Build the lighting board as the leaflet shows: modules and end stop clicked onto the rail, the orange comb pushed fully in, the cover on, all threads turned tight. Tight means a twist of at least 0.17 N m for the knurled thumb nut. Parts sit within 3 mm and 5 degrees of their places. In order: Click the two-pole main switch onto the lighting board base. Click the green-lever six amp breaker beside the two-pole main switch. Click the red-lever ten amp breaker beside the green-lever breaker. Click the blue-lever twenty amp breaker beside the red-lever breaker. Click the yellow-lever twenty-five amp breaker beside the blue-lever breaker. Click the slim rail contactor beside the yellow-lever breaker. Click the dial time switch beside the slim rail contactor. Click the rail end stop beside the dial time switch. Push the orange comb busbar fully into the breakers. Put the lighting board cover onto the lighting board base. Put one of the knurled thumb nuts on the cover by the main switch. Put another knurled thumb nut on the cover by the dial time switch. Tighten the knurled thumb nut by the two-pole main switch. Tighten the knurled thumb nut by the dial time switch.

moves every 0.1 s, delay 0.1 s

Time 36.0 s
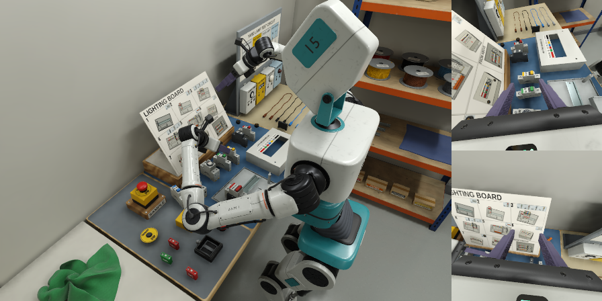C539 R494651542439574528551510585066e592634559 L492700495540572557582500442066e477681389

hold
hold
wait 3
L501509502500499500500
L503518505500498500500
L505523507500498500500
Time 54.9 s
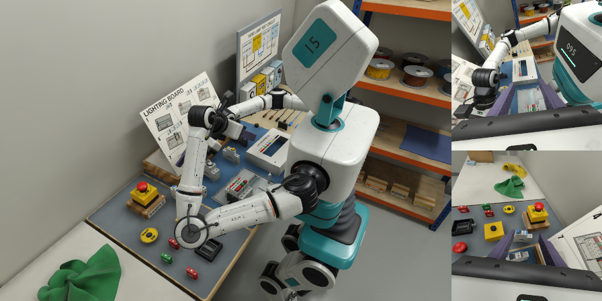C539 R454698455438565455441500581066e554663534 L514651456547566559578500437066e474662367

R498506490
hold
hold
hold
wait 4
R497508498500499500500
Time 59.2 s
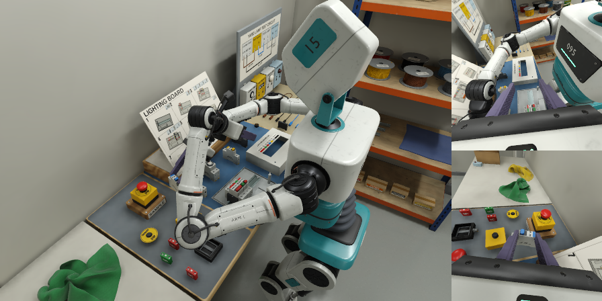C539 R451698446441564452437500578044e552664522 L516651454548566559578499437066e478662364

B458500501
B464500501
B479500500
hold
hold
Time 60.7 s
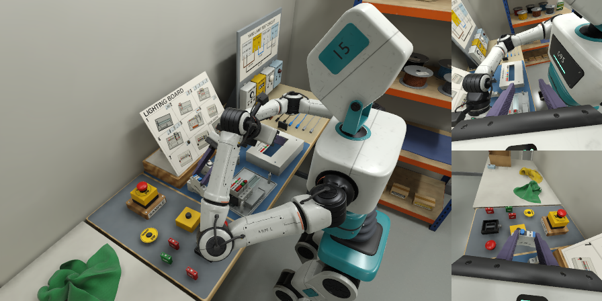C539 R476688441442564450435500576044e570660524 L539641439547566559578500438066e490656356

R545479520500496500500 L527472483
R548487522499496499500 L521478487
R549493522499495499500 L514485490
R549499522500495499500 L507492495
R548506522500495500500
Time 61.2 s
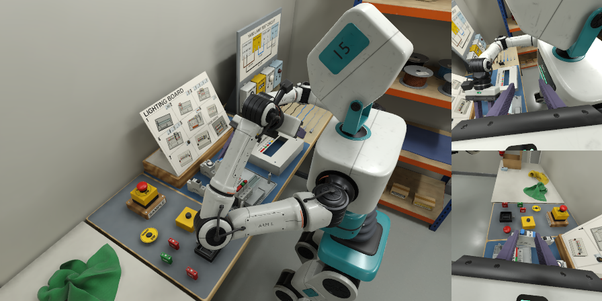C539 R502681453446564446429500571044e589660541 L549631432547566559578500438066e489647357

R543518520500495500500
R537531516500495499500
R524540509500495499500 L500500500
R512543504500496499500
R505536502500497499500
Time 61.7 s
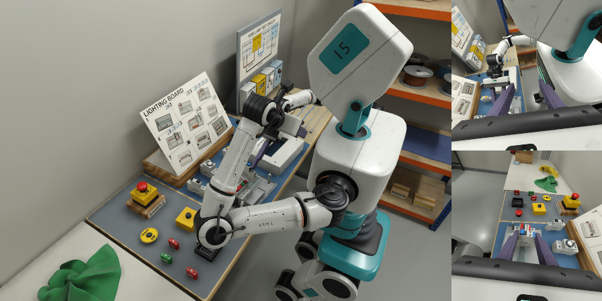C539 R518695460450564441424500565044e605667548 L549631432547566559578500438066e489647357

R501525501500498500500
R500513500e502502500
hold
hold
hold
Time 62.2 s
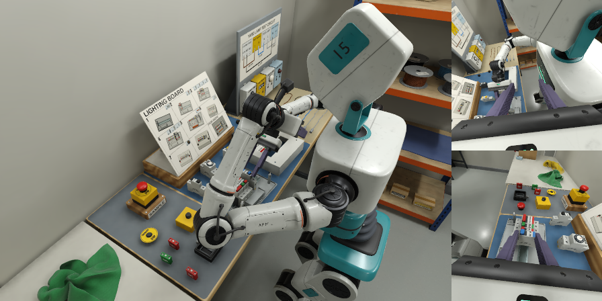C539 R518705460452564440422500563044e608672548 L549631432547566559578500438066e489647357

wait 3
R498507497
R497515495
R497516495
R498513497
R499511498
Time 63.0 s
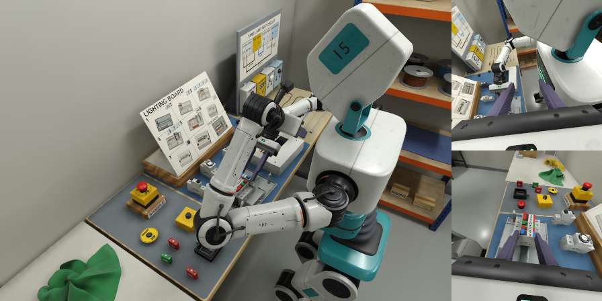C539 R517710458452564440422500563044e607675546 L549631432547566559578500438066e489647357

R500511499
R500514500
R500518500
R500519499
hold
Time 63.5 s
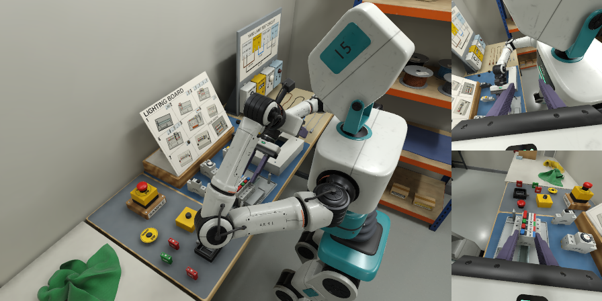C539 R517711458450562439422499563044e608676546 L550631432547566559578500438066e489647357

R501518499503500497500
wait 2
R500510500
R500503500503500497522
R500501500
hold
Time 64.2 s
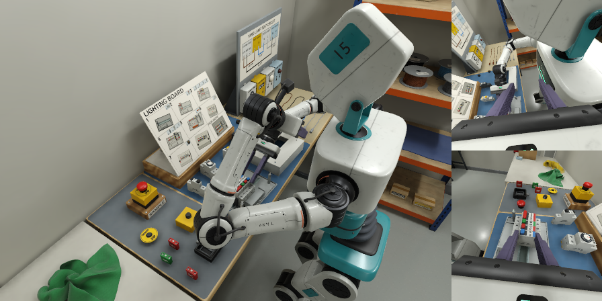C539 R517711458451562440422500563044e608677546 L549631432547566559578500438066e489647357

hold
hold
hold
hold
hold
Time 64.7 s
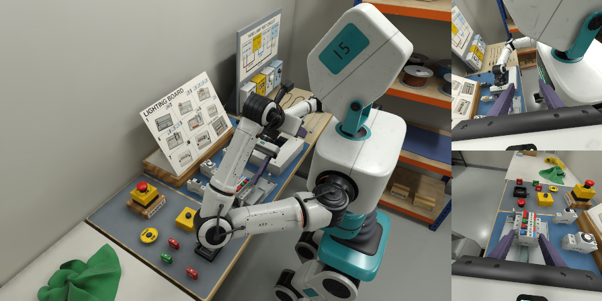C539 R517712458452564441422500563066e607676546 L549631432547566559578500438066e489647358

R503491503
R505481509
R504476519
R501478530501500499500
R495486540
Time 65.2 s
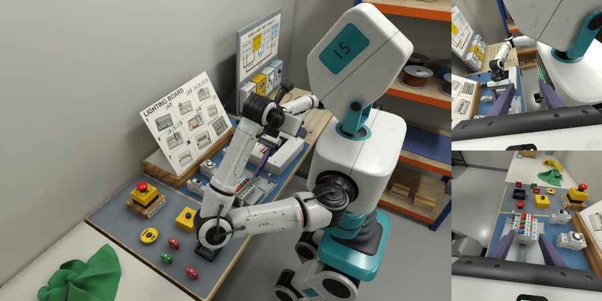C539 R518704464452565441422500563066e610672548 L549631432547566559578500438066e489647357

R490494545501500499500
R488498547502500499500
R487499547502500498500
R487499548502501498500
R488499547502501499500
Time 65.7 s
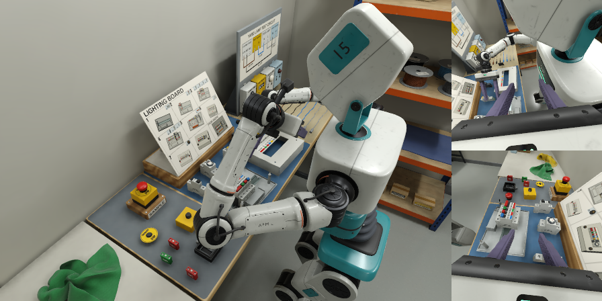C539 R512700492454568443422500563066e614668550 L549631432547566559578500438066e489647357

R489499544502500499500
R490499539502500499500
R492499530
R494500520501501499500
R497500510
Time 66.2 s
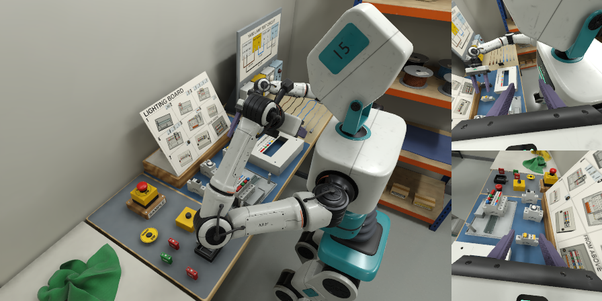C539 R507700510455570445423500563066e611667550 L549631432547566559578500438066e489647357

R499500503
hold
hold
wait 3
R498509498
R495517495
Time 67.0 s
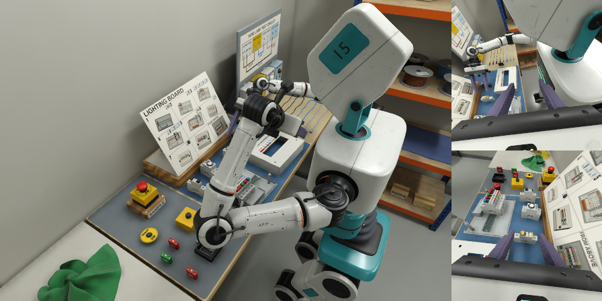C539 R507701511455570445423500564066e611667550 L549631432547566559578500438066e489647357

R493523493
R493525492
R495522493
R496516495
R498508497
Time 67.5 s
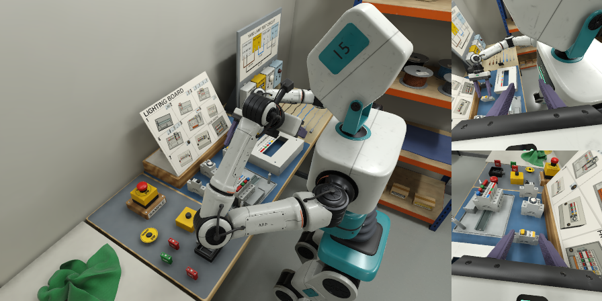C539 R503713507455570445423500564066e609672548 L549631432547566559578500438066e489647357

R499503499
hold
R500500500500499500460
R500499500500499500460
R500499500500500500460
hold
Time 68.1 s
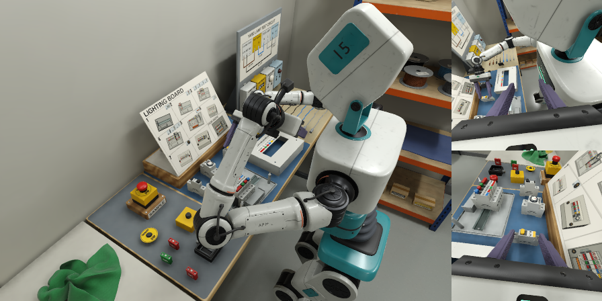C539 R503713507455570445422500563066e608672548 L549631432547566559578500438066e489647357

R500500500500500500460
R500500500500500500460
R500500500500500500490
R500500500500500500490
R500500500500500500490
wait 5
R501489500e500491503
R502478496
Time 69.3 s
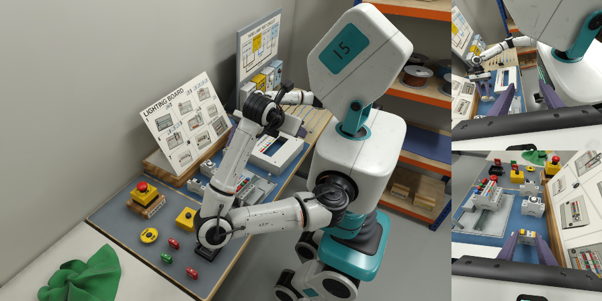C539 R503712507455570445422500563044e608671548 L549631432547566559578500438066e489647357

R507476483
R513483467
R517491458
R519498453
R520501451
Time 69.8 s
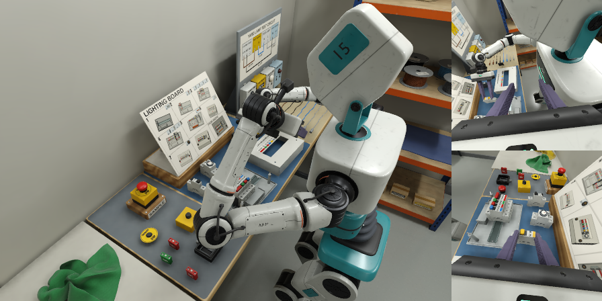C539 R510704489455571445423500563044e611668550 L549631432547566559578500437066e489647358

R520501452
R518501455
R517500459
R513500468500499500500
R509500478
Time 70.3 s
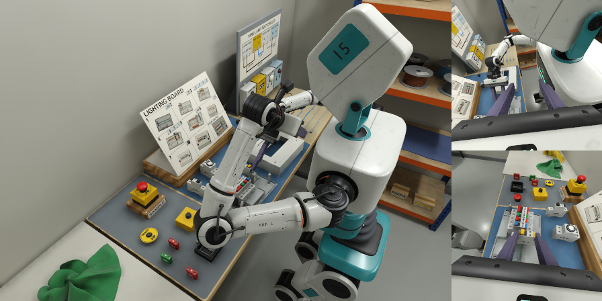C539 R519705468455571445423500563044e610668549 L549631432547566559578500437066e489647358

R505500488
hold
R500500500499499500500
hold
hold
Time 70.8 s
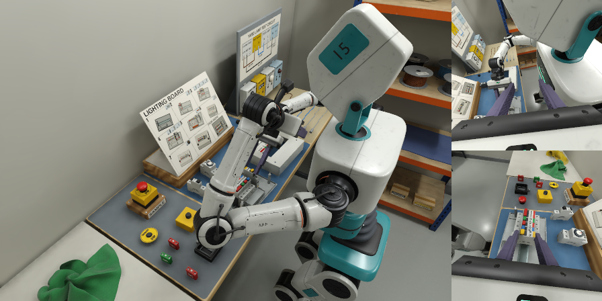C539 R521705464456570444422500562044e608669549 L549631432547566559578500438066e489647358

hold
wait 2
R498507497
R496514494
R496516495500501500500
R498513498
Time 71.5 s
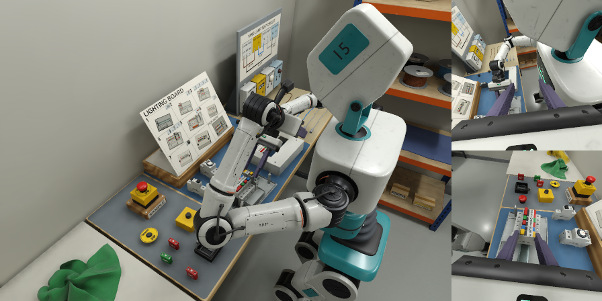C539 R520710462456570445422500563044e607672547 L549631432547566559578500438066e489647358

R500511499
R500511499
R500514500
R500518500
R499519500501500498500
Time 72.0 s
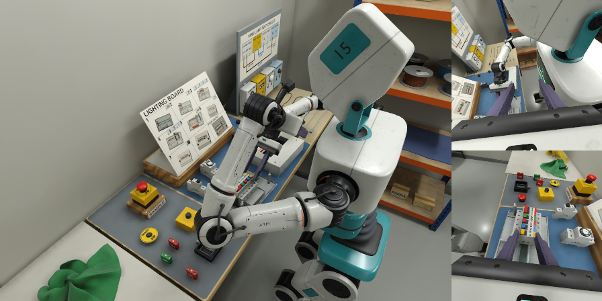C539 R520712462454569444422499563044e608673547 L550631432547566559578500438066e489647358

R500518499
hold
hold
R500510500
R500503500503500497522
R500501500
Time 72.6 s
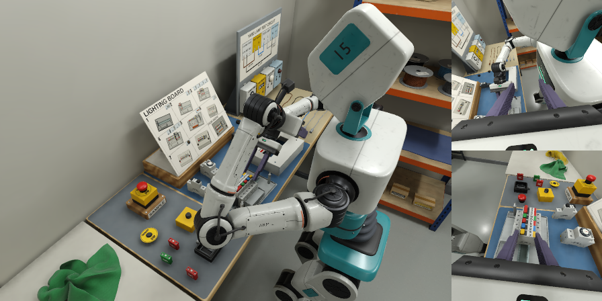C539 R520712462454568443422500563044e608674547 L550631432547566559578500438066e489647357

hold
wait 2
R500500500500500500500
hold
hold
R503490503
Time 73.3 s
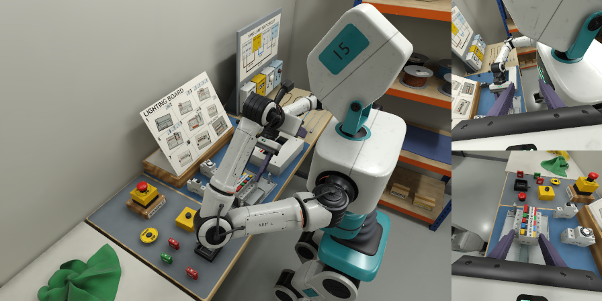C539 R519712462455570445422500563066e607673547 L549631432547566559578500438066e489647358

R506479509e507485506
R506476522
R504479534
R501487543
R498495549
